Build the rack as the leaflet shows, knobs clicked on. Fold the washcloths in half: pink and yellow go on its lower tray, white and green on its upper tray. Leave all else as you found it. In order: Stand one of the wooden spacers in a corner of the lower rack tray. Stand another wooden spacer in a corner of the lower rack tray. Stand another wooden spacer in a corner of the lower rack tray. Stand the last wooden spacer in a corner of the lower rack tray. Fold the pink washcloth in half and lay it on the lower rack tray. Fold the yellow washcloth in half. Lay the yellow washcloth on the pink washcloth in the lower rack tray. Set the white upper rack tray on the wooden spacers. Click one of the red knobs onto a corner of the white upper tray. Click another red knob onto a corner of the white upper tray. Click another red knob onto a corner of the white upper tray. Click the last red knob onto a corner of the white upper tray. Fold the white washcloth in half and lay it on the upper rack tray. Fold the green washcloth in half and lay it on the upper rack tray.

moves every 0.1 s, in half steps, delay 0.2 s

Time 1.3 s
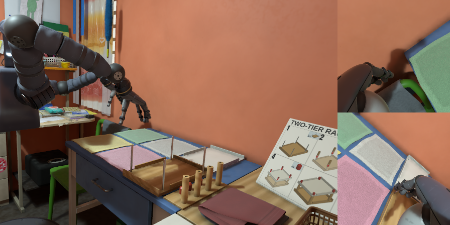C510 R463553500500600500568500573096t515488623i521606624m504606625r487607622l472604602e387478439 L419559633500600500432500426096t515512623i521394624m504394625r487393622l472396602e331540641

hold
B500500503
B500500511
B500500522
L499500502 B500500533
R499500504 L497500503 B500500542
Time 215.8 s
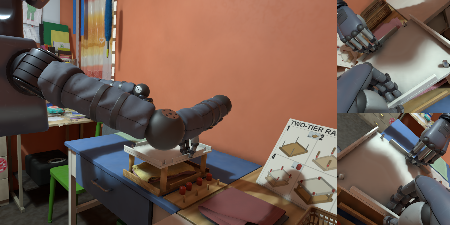C510 R521573465500600500429500570016t516532624i521563626m504562625r487562622l472559610e497531386 L485573500500600500430500571016t515471624i521439625m504439625r488439621l472441610e394523544

Li500501500m500501500r500498500
Li500505501
R500496500l500501500 L500496500i500506501
R500488500 L500488500
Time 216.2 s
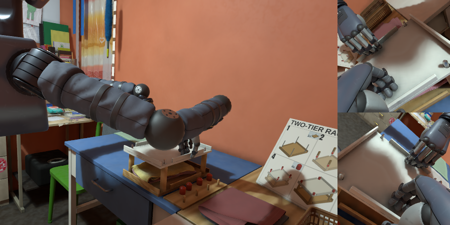C510 R521573465500600500429500570028t516525624i521568626m504568625r487569622l473569609e497531386 L485573500500600500430500571031t515475624i520425624m504431625r488432621l472430609e394523544

R500472500500502500500i500501500 L500474500i500502500
R502452501500508500500 L498456501
R507444502500514500500t499499500m500501500r500501500l500501500 L492448508i500499500m500499500r500499500l500499500
R513458503500524500500i500501500 L481454523500498500500
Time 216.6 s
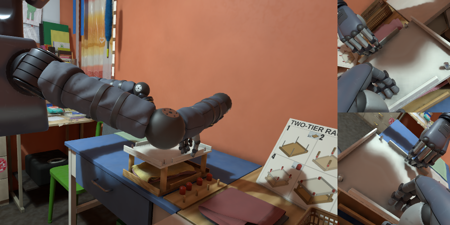C510 R521571465500600500429500570028t516525624i521568626m504568625r487569622l473571609e497530386 L485571500500600500430500571028t515475624i521431625m504432625r488431621l473429609e394522544

R518476506500532500500t500498500i500502500m500502500r500502500l500502500 L472470536t500501500m500498500r500498500l500498500
R519488508500532500500 L466486544r500499500
R519494508500532500500t500498500i500502500m500502500r500502500l500502500 L463496549t500502500i500499500m500498500r500498500e462496529
R520498507500534500500 L463500549m500499500r500499500e460498527
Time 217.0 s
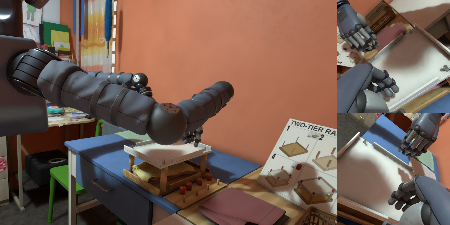C510 R524561465500600500443500582030t515524624i521570626m504569625r487570622l473572609e498528384 L481561505501600500429500570029t515475624i521431625m504431625r488430622l473428609e391517548

R520498507502534499500t500498500i500502500m500502500r500502500l500502500 L463500549t500502500i500498500m500499500r500498500l500498500e461500525
R520498507502532499500 L463500547m500499500r500499500e460500523
R520498507499532498500t500498500m500502500r500502500l500502500 L463502547i500498500r500499500
R520500505499532498500 L463508547t500501500m500499500
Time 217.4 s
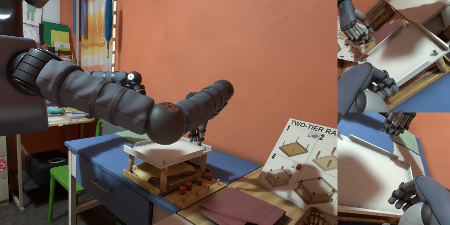C510 R527560467499600500462500593034t515522624i521571626m504571625r487572622l473573609e497527382 L474560514501600500429500571032t515477624i521430625m504429625r488429622l473427609e381517554

R518500506500532500500t500498500i500502500m500502500r500502500l500502500 L463514547
R519498508500534500500 L464518545
R520498507500534500500t500498500i500502500m501502500r500502500l500502500 L464524543
R520498507502532499500 L465528540
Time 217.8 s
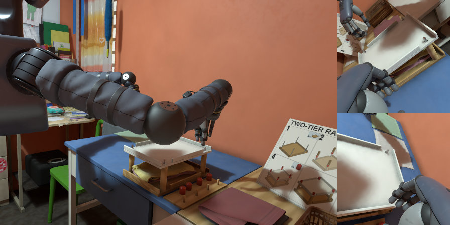C510 R532560468500600500489500599038t515520624i521573626m503574626r487574622l473576609e497526380 L465562526501600500429500571035t515478624i521428625m504428625r488427622l473426609e372519558

R519498508502532499500t500498500i500502500m500502500r500502500l500502500 L465528540
R518500506500532500500 L466528542e465506509
R520500505500532500500t500498500i500502500m500502500l500502500 L466528542
R520498507499532498500r500501500 L466528542
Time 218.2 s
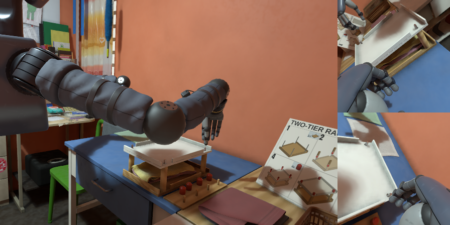C510 R537560470500600500515500599042t515519624i521575626m504576626r487576622l472578609e496526379 L457568535500600500429500570035t515478624i521428625m504428625r488427622l473426609e363522561

R520498507499534498500t500498500i500502500m500502500r500502500l500502500e503494505 L465530540
R520498507500534500500e504494507 L466528542
R519498508500532500500t500498500l500502500e504494509 L465528540
R516500506500528500500e503500510 L470524535
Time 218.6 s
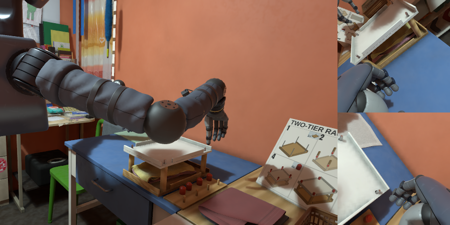C510 R541560471500600500536500593045t515517624i521577626m504577626r487578622l472580609e497525380 L450573543501600500429500571035t515478624i521428625m504428625r488427622l473426609e356524562

R514498505500522500500i500501499r500501500 L477520529
R509500502500514500500 L484512519
R506500500499508498500i500501500m500501500 L490506511
R502500499499504498500
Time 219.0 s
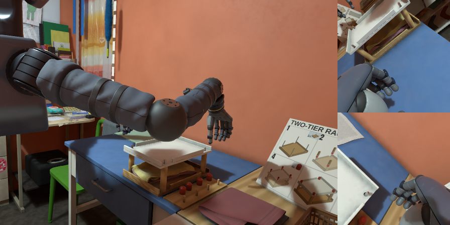C510 R545559473500600500558500581049t514515624i521579626m504579626r487579622l472582609e498525382 L443580552500600500429500571035t515478624i521428625m504428625r488427622l473426609e350526563

hold
hold
hold
R500500500t500497501i500502501m500501500 L500500500
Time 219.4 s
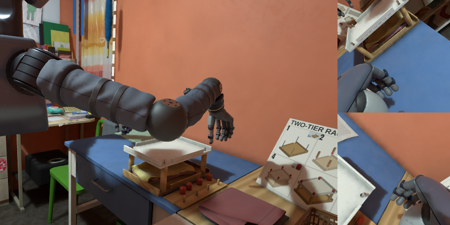C510 R546559473500600500561500579050t514515624i521580626m504579626r487580622l472582609e498525382 L441580554500600500429500571035t515478624i521428625m504428625r488427622l473426609e349527563

Rt500490501i501510501m500506500r500492498l501496500
Rt500482500i502519500m501516501r501472483l503479495
Rt501478498i502520498m502522500r503461458l506460477
Rt501482497i501513498m502520499r503472452l505463457
Rt501490498i501508498l502481460
Rl501497475
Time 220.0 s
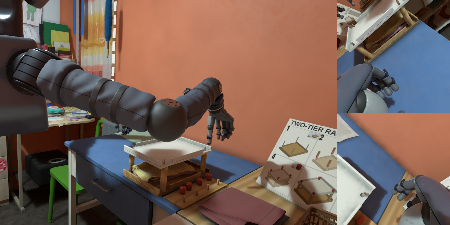C510 R546559473500600500561500579083t515498625i523598626m505595627r488550603l476558602e498525382 L441580554500600500429500571035t515478624i521428625m504428625r488427622l473426609e349527563

Rt500499500r500500494l501500493
Ri500501500l501501496
Rr500500498l501500499
Rr500500499l500501499
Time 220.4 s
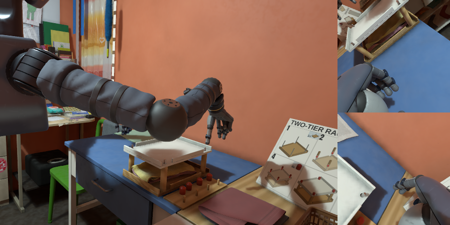C510 R546559473500600500561500579096t515488623i524605624m506606625r490540570l478538562e498525382 L441580554500600500429500571035t515478624i521428625m504428625r488427622l473426609e349527563

hold
hold
R500502500t500501500i500499500m500499500
R500506500t500504501i500496501m500496500
R500512500500502500500t500508503i500498501l500500499
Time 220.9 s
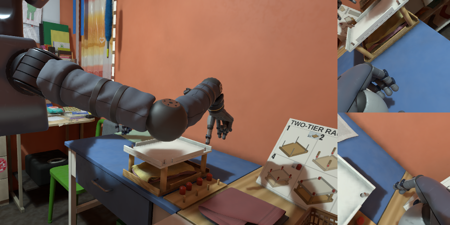C510 R546559473500600500561500579096t515488623i524606624m506606625r490540566l479539560e498525382 L441580554500600500429500571035t515478624i521428625m504428625r488427622l473426609e349527563

R501518502500504500500t500506501i500495501m500496500
R501520502500504500500t500505501i500497501m500499500
R501520502501504502500t500511502i500494502m500496501r500501498l500500499
R501520502t500502500i500496500m500495500r500501500l501500500
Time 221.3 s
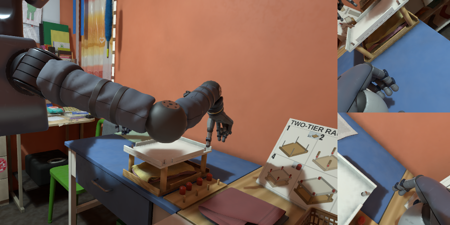C510 R546562473500600500563500578091t515495625i524601626m506602625r490540566l478539559e497526382 L441580554500600500429500571035t515478624i521428625m504428625r488427622l473426609e349527563

R499520502500504500500t500502499i500496499
R499518502i500494499m500496500r500500501
R501518502500502500500t500502499m500495500
R500520500500504500500t500505500i500499499m500495500
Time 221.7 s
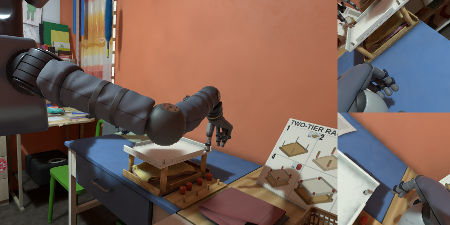C510 R546567474500600500565500576081t515500625i524594627m506597625r490541566l479539559e497528383 L442580554500600500429500571035t515478624i521428625m504428625r488427622l473426609e349527563

R500522500t500506500i500497499m500495500
R501522502500502500500t500506500i500497500m500495500
R501522502500504500500t500505500i500495500m501495500
R499524502t500505500i500494500m501495500
